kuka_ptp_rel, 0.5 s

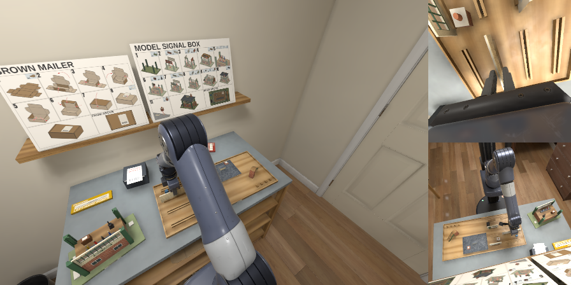R joints -5 49 84 0 46 97, 540 42 57, 0 0 -100, -100 3 0, 16. Torso joints 516. Base. Camera 16 111 755, 68 -39 -62, -50 -87 0

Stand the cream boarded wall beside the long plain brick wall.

PTP_REL {A1 0.04, A2 0.17, A3 -0.13, A4 -0.04, A5 0.02, A6 -0.02}
GRIP(0.0)
